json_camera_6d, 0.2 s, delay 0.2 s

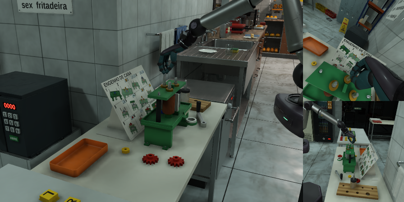R 70 -134 1317, -9 97 22, -91 -18 37, 0, tips 15 47 120, 21 58 124, 3 65 126, -13 61 121, -28 60 109. Base. Camera 1380, 1 -94 -34
{"arm": {"position": [0.070, -0.134, 1.317], "rotation": [-0.401, 0.169, -0.900, -0.911, -0.175, 0.373], "gripper": 0.000, "thumb": [0.015, 0.047, 0.120], "index": [0.021, 0.058, 0.124], "middle": [0.003, 0.065, 0.126], "ring": [-0.013, 0.061, 0.121], "little": [-0.028, 0.060, 0.109]}, "base": [0.000, 0.000, 0.000]}

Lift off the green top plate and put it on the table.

{"arm": {"position": [0.074, -0.126, 1.316], "rotation": [-0.400, 0.167, -0.901, -0.913, -0.158, 0.376], "gripper": 0.004, "thumb": [0.015, 0.040, 0.122], "index": [0.021, 0.061, 0.124], "middle": [0.004, 0.059, 0.125], "ring": [-0.013, 0.062, 0.121], "little": [-0.028, 0.060, 0.109]}, "base": [0.000, 0.000, 0.000]}
